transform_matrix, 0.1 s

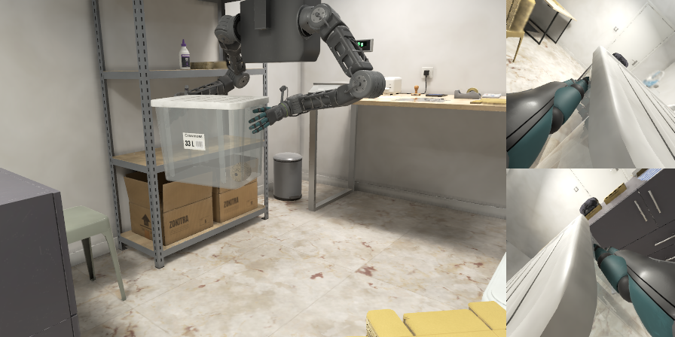R 275 -288 894, 9 95 -30, 99 -13 -10, 28, tips 53 105 73, 26 143 97, 4 154 102, -18 145 98. L 216 10 893, 44 -85 -29, -86 -49 12, 29, tips 53 -104 75, 27 -143 97, 4 -153 101, -18 -145 98. Base. Camera 1511 1040 1101, -76 -60 -24, -61 79 -2
right matrix: 0.138 0.986 0.092 0.275 0.283 -0.129 0.950 -0.288 0.949 -0.105 -0.297 0.894; gripper: 0.028; thumb: 0.053 0.105 0.073; index: 0.026 0.143 0.097; middle: 0.004 0.154 0.102; ring: -0.018 0.145 0.098
left matrix: 0.248 -0.863 0.440 0.216 -0.200 -0.490 -0.848 0.010 0.948 0.123 -0.295 0.893; gripper: 0.029; thumb: 0.053 -0.104 0.075; index: 0.027 -0.143 0.097; middle: 0.004 -0.153 0.101; ring: -0.018 -0.145 0.098
base: 0.000 0.000 0.000

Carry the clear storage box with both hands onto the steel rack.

right matrix: 0.095 0.995 0.038 0.273 0.333 -0.068 0.940 -0.276 0.938 -0.077 -0.338 0.896; gripper: 0.044; thumb: 0.074 0.089 0.081
left matrix: 0.229 -0.890 0.394 0.217 -0.256 -0.445 -0.858 -0.003 0.939 0.095 -0.330 0.896; gripper: 0.047; thumb: 0.073 -0.086 0.084; index: 0.026 -0.144 0.097; middle: 0.003 -0.154 0.101; ring: -0.018 -0.145 0.097
base: 0.000 -0.003 -0.030
